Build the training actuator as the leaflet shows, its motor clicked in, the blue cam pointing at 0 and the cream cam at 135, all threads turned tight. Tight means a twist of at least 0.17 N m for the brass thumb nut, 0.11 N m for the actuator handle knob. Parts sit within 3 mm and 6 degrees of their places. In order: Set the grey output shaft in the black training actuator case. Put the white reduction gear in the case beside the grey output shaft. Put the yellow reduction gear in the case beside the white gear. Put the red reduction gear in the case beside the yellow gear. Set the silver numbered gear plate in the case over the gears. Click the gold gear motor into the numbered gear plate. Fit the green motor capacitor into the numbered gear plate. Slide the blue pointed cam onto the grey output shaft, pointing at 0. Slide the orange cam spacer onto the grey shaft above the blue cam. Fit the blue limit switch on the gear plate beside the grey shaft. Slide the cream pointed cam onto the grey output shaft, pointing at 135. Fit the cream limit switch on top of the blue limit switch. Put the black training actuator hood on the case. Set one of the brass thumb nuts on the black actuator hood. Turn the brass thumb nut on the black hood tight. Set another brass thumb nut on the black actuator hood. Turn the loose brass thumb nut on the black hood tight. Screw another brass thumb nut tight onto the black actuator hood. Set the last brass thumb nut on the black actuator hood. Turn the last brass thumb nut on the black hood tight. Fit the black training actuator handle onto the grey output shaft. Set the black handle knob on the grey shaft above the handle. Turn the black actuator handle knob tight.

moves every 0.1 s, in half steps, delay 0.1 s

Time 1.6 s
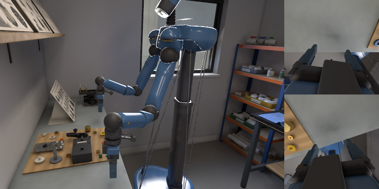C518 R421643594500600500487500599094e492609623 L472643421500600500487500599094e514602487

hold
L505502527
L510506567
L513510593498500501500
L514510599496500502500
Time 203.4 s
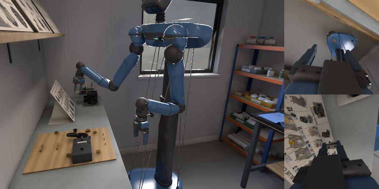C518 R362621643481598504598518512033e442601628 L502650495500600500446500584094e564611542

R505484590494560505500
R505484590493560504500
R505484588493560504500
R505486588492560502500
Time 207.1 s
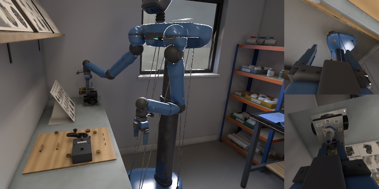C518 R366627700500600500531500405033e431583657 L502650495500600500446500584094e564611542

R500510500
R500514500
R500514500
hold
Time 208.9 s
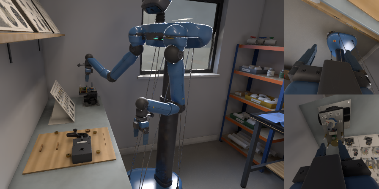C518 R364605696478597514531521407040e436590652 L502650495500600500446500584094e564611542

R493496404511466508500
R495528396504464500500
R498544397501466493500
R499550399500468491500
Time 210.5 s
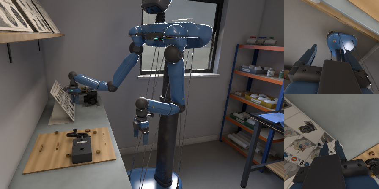C518 R363642608500600500597500474026e441600615 L502650495500600500446500584094e564611542

R501508484
hold
hold
hold
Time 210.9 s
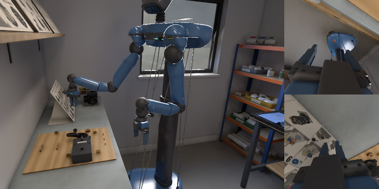C518 R363643606500600500597500477026e441600614 L502650495500600500446500584094e564611542

hold
B499501503
B497507513
B493515527
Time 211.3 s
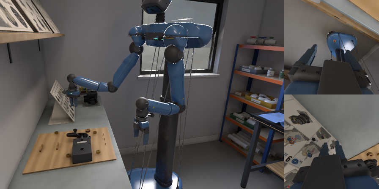C518 R364643603500600499598500478026e442600612 L504650494500600499445501583094e566611542

R504496495 B490522541
B486528552
B484533561
B482536567
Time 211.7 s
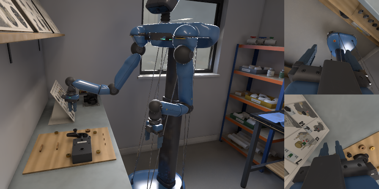C518 R374643570500600499600500493026e450600591 L530650484500600500433500574094e583611540

B481537571
B481537571
B481536569
B483533563
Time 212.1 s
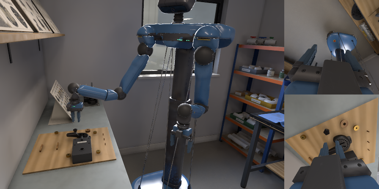C518 R398643527500600500599500515026e467600564 L568650476500600500418500558094e608611543

B485529555
B489523545
B492517533
B496509518
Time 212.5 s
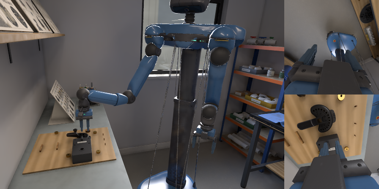C518 R419642502500600500596500529026e481600549 L595650476500600500411500545094e624611548

hold
hold
hold
hold
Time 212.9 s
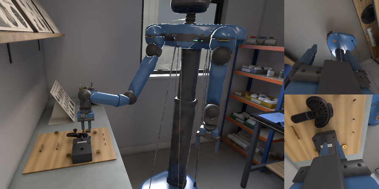C518 R419643501500600500595500530026e482600548 L595650477500600500411500545094e624611549

hold
hold
hold
hold
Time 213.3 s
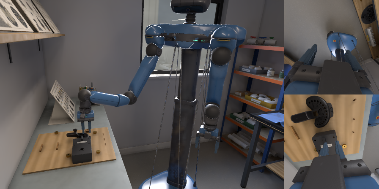C518 R420643500500600500595500530026e482600548 L596650477500600500411500545094e624611549

hold
R471522493
R449536484
R464524487
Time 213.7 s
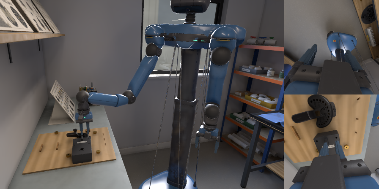C518 R414647499500600500595500530026e478598546 L595650477500600500411500545094e624611549

R488508495
hold
hold
hold
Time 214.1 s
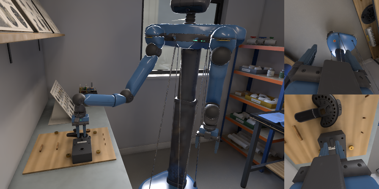C518 R412648498500600500595500530026e477597545 L595650477500600500411500545094e624611549

hold
hold
R501500497
hold
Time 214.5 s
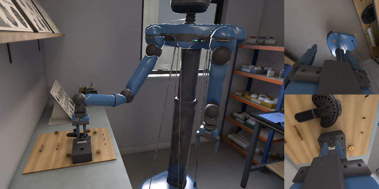C518 R412648498500600500595500530026e477597545 L595650477500600500411500545094e624611549

hold
hold
R500512500
R499524498
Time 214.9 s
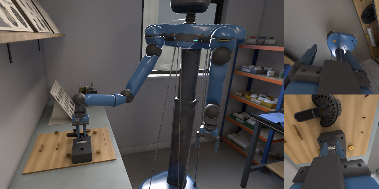C518 R412649498500600500595500530026e477597545 L595650477500600500411500545094e624611549

R499528498500498500500
R500524500
R501514502
hold
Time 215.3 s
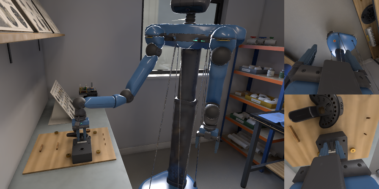C518 R412654498500600500595500531026e477597545 L595650477500600500411500545094e624611549

hold
R500500500500500500474
hold
hold
hold
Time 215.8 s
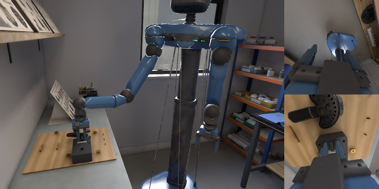C518 R412654498500600500595500531013e477597545 L595650477500600500411500545094e624611549

hold
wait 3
R500492500
R499478503
R495446512500498500500
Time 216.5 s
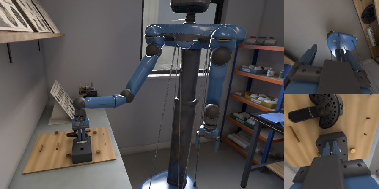C518 R412653498500600500595500531011e477597545 L595650477500600500411500545094e624611549

R487418527500492500500
R478418552503474501500
R469434575506458503500
R464448587507454505500
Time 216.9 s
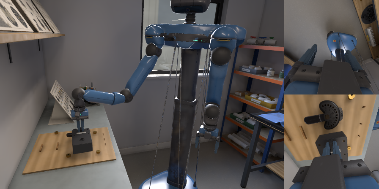C518 R409638506499600501590500544011e475597548 L595650477500600500411500545094e624611549

R460456591505454509500
R457458590505454513500
R459458589507454517500
R460456591508454516500
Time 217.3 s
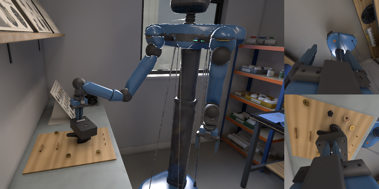C518 R400628526490599504568505573011e474599556 L595650477500600500411500545094e624611549

R460456591509454513500
R461458588513456511500
R459458589515456510500
R459458589515456508500
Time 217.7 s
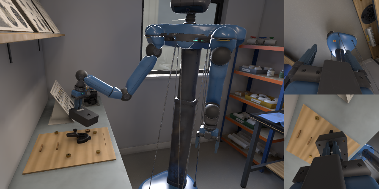C518 R391619546478597506539503592011e471599563 L595650477500600500411500545094e624611549

R462456590516456505500
R462456590517456502500
R463456589517456502500
R462456588516454501500
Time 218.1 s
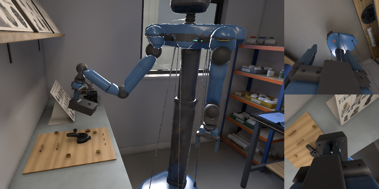C518 R382609566472596509505492600011e465595570 L595650477500600500411500545094e624611549

R462458588517454498500
R462458588514456497500
R463458589513456495500
R465456588512454493500
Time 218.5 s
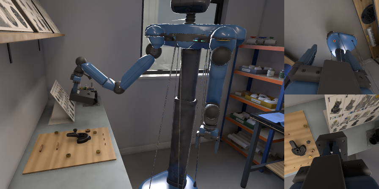C518 R373600586470595509471481594011e456588580 L595650477500600500411500545094e624611549

R464456587512454493500
R464456587509454491500
R470460581506458490500
R483474550503474494500
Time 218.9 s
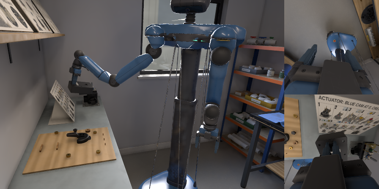C518 R365591606473596506439478576011e447575591 L595650477500600500411500545094e624611549

hold
R501498497
R502498495503500501500
R501498497
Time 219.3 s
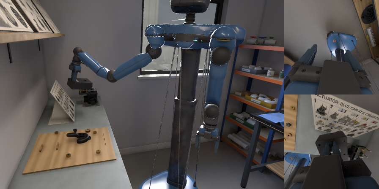C518 R364589610474597505433478571011e446574592 L595650477500600500411500545094e624611549

hold
hold
hold
R501498502
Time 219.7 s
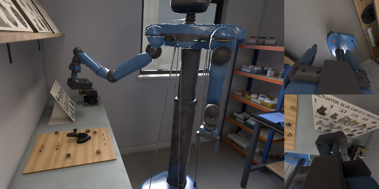C518 R364589610474596506433478571011e446574592 L595650477500600500411500545094e624611549

hold
hold
B500500499
B504496492
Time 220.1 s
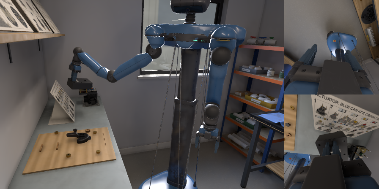C518 R364589610474596506433478571011e446574592 L595650477500600500411500545094e624611549

R501498502 B510487478
B517478462
B522470449
B527464440
